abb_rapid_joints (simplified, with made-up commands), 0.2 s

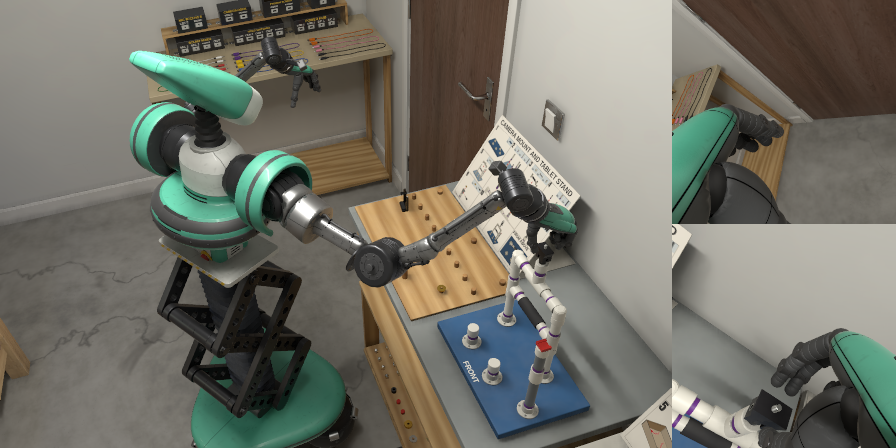R joints -5 75 73 68 53 -98 -15, 260 -775 376, 2 0 -100, 83 -56 2, 36, tips 15 21 124, 24 72 126, 6 72 126, -10 40 63, -21 39 58. L joints 65 35 -37 109 43 -104 42, 533 156 308, 0 0 -100, -100 0 0, 96, tips 15 12 123, 21 -106 124, 4 -106 125, -13 -107 122, -28 -104 102. Torso joints 285. Base. Camera -707 -1075 1298, 55 51 -66, 63 -77 -7
T_ROB_R: MoveAbsJ [-5.5,75.1,72.7,67.9,52.8,-98.0,-14.9], v10, fine, tool0;
T_ROB_R: g_MoveTo 35.8;
T_ROB_R: Set_thumb [14.8,21.2,124.5];
T_ROB_R: Set_index [24.1,71.8,125.7];
T_ROB_R: Set_middle [6.4,72.2,125.5];
T_ROB_R: Set_ring [-9.9,40.1,62.9];
T_ROB_R: Set_little [-21.5,39.2,58.1];
T_ROB_L: MoveAbsJ [64.9,34.7,-36.5,108.9,42.6,-104.5,42.0], v10, fine, tool0;
T_ROB_L: g_MoveTo 96.0;
T_ROB_L: Set_thumb [15.1,12.0,123.1];
T_ROB_L: Set_index [21.1,-105.7,124.2];
T_ROB_L: Set_middle [4.0,-106.2,125.3];
T_ROB_L: Set_ring [-12.5,-106.9,121.5];
T_ROB_L: Set_little [-28.1,-104.4,102.2];
Set_torso [285.1];
Set_base [0.0,0.0,0.0];

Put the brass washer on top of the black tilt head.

T_ROB_R: MoveAbsJ [-4.8,78.4,72.5,65.6,53.3,-99.2,-14.8], v150, fine, tool0;
T_ROB_R: g_MoveTo 35.5;
T_ROB_R: Set_thumb [14.8,21.5,124.7];
T_ROB_R: Set_index [24.1,71.7,125.8];
T_ROB_R: Set_middle [6.6,72.0,125.7];
T_ROB_R: Set_ring [-9.9,40.0,64.9];
T_ROB_R: Set_little [-21.6,39.4,59.2];
Set_base [-0.1,0.1,0.0];
